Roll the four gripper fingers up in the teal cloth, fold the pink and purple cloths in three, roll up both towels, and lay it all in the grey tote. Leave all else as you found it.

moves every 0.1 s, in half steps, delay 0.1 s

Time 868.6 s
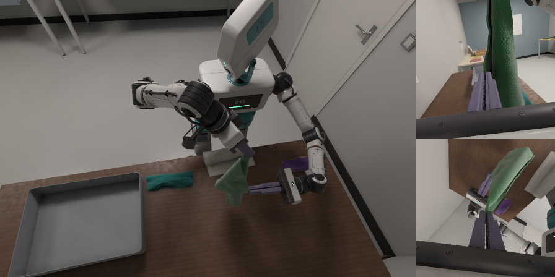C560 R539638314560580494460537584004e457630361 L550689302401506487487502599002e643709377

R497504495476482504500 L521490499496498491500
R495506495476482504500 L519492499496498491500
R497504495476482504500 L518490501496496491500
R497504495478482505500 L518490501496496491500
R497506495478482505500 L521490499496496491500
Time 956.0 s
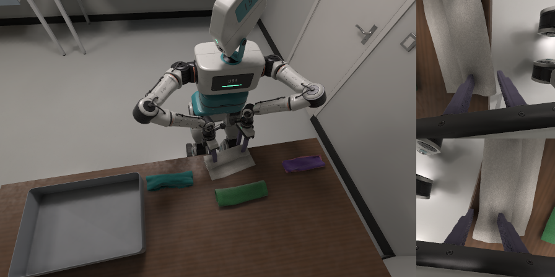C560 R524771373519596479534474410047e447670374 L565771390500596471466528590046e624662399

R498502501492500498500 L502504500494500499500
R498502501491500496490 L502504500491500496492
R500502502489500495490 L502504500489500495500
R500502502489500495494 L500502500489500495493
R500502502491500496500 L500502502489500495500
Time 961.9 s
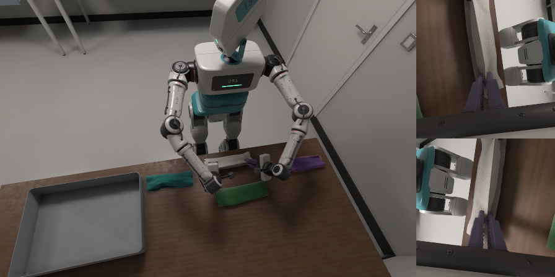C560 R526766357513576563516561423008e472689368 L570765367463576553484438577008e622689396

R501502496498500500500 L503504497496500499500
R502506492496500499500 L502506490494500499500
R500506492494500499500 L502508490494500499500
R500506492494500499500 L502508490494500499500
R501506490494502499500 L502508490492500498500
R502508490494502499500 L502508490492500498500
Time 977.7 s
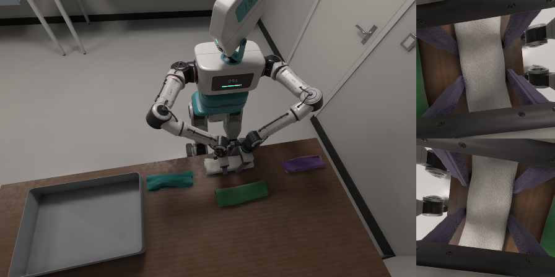C560 R538772363517598504520500402095e460671370 L555772366483599496479500598095e623667398

hold
hold
hold
R492500498 L506500501
R482500498500500502500 L517500504
R468500494 L531502508500500498500
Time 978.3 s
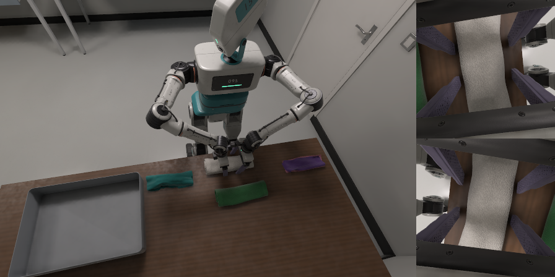C560 R536772363517598504520500402114e459671370 L556772366483598496479500598114e625667398

R459500492499500504500 L543502509501500496500
R457502491499500504500 L543500509501500496500e521488514
R465502493499500504500 L535500509501500496500
R476500496e488492505 L523500506
R488500497
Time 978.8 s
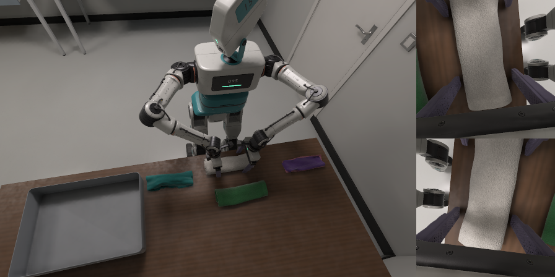C560 R526773361514599503520500402114e452670372 L565772369486599497479500598114e630665402

R498500500 L502500500
hold
R500500500500500500490 L500500500500500500490
L500500500
hold
hold
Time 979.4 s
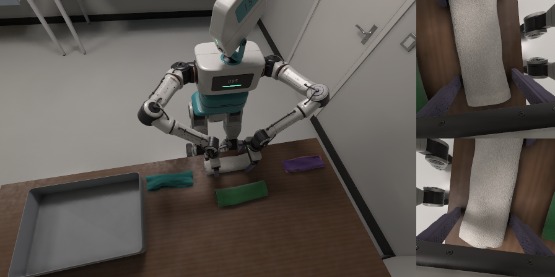C560 R526772361514599503520500402104e452669372 L566772369486599497479500598105e631665402

hold
hold
R500500500500500500491 L500500500500500500491
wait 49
R500500500500500500490 L500500500500500500490
hold
hold
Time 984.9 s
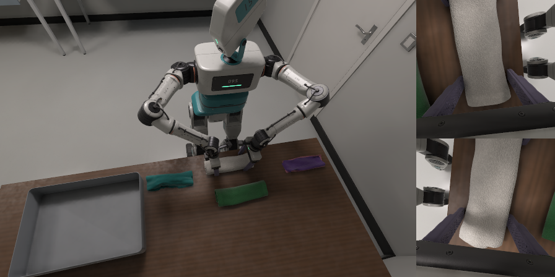C560 R526772361514599503520500402095e452669372 L566772369486599497479500598095e631665402

hold
hold
hold
R500500500500500500490 L500500500500500500490
hold
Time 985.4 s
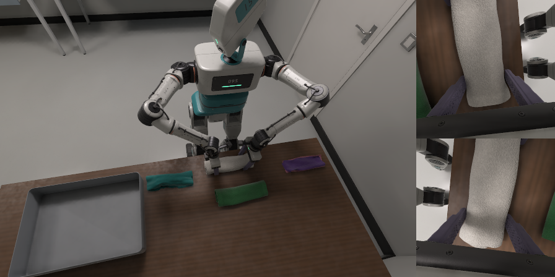C560 R526772361514599503520500402075e452669372 L566772369486599497479500598075e631665402

hold
hold
R500500500500500500490 L500500500500500500490
hold
hold
hold
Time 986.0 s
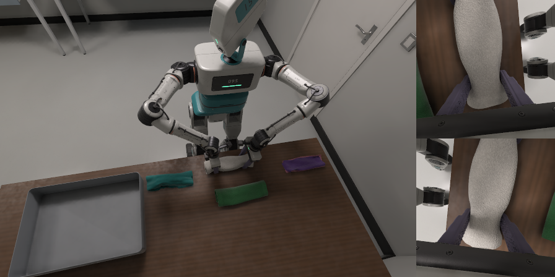C560 R526772361514599503520500402065e452669372 L566772369486599497479500598065e631665402

R500500500500500500490 L500500500500500500490
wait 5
R500502500500500500492 L500500500500500500492
L500502500
hold
L500500500500500500490
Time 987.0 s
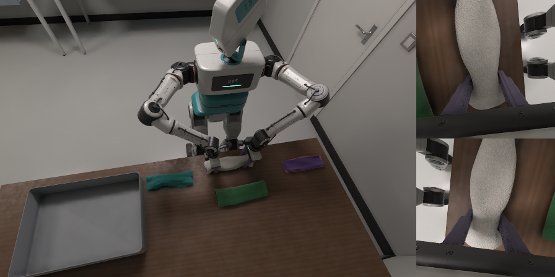C560 R526773361514599503520500402052e452670372 L566772369486599497479500598047e631665402

hold
L500500500500500500510
hold
hold
hold
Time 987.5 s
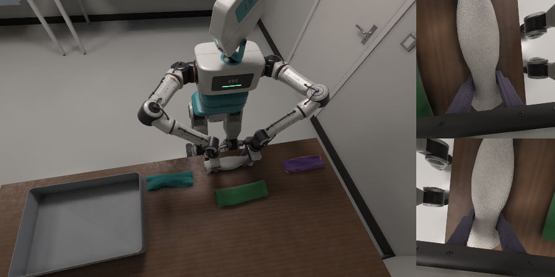C560 R526773361514599503520500402047e452670372 L566772369486599497479500598049e631665402

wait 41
R500500500500500500493 L500500500500500500490
L500502500500500500490
R500502500 L500502500500500500490
R500502500500500500504
hold
hold
R500500500500500502493 L500500500500500498494
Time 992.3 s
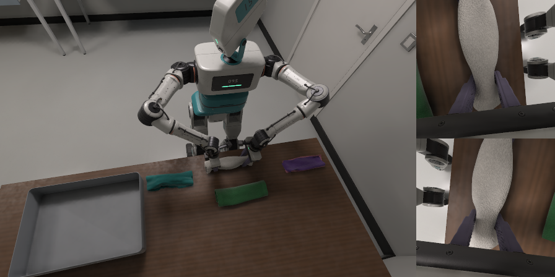C560 R526773361514599503520500402042e452670372 L566773369486599497479500598039e631665402

hold
R500502500500500500491 L500500498500500500500
hold
L500500500
hold
R500500500500500500493 L500500500500500500493
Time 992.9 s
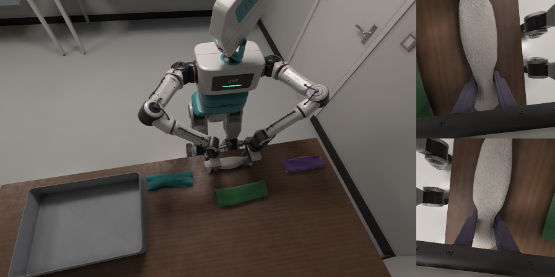C560 R526773361514599503520500402033e452669372 L566773369486599497479500598034e630665401

hold
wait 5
R498500500 L500500500
R498498500 L500498500
R500496500 L500496500
R500492500 L500492500
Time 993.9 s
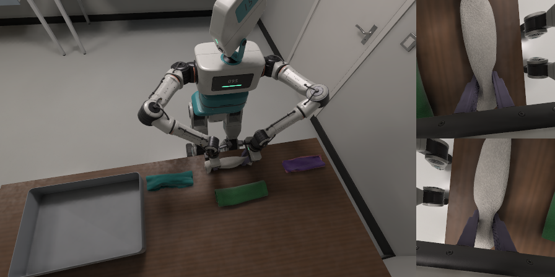C560 R526772361514599503520500402027e452669372 L566772369486599497479500598028e630665402

R500488500 L500488500
R500484500 L500484500
R502482500 L500482500
R500478500 L502480500
R500476500 L502476500
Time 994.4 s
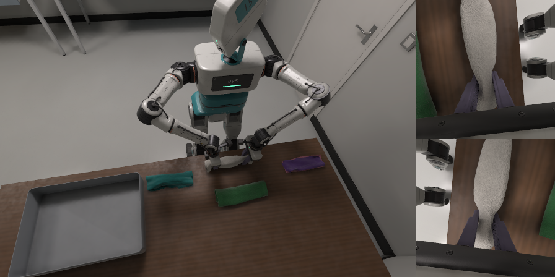C560 R526768361514599503520500402027e451667373 L566768369487599497479500598028e631662403

R500474500 L500472500
R500472498 L500472500
R500476500 L500478500
hold
R500498500
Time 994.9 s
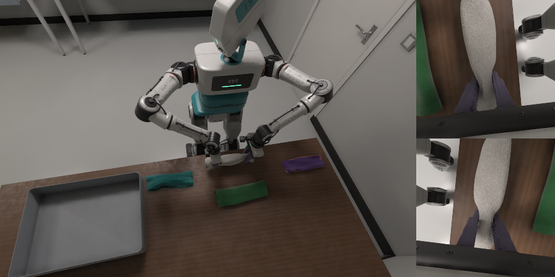C560 R526762361514599503520500402027e449665374 L566762369486599497479500598028e633660404

L500500500
hold
R502492500500500500497e504490501 L502490500500500500497
R506476501e503482503 L505474503e504480509
R507462504500500500494e503480505 L507462504500500500504
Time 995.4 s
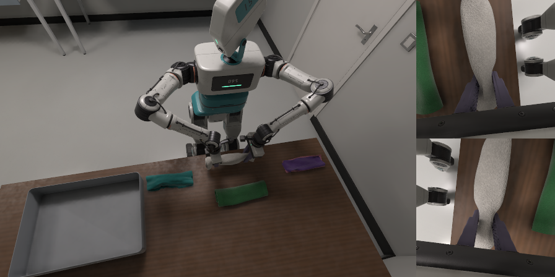C560 R526759361514599503520500402027e450663374 L567759369487599497479500598026e633658405

R507458504 L507460504
R508458502500500500496 L507458504500500500505
R510458502 L510458502
R509456504 L509456504
R509454504 L509456504
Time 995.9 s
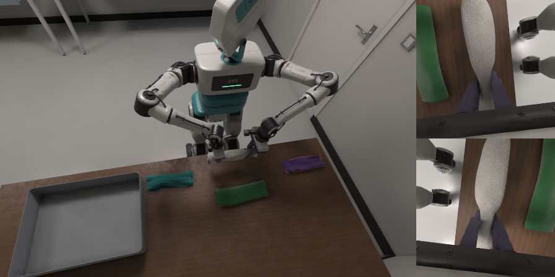C560 R529748362514599503520500402022e450658376 L569747370486599496479501598022e637653410

R507454504e504476507 L509456504e508478518
R509454504e504474507 L509454504e506476518
R509454504e504478507 L509452504e508480518
R509452504e504480507 L509452504e510484519
R509452504e504480507 L509452504e508484518
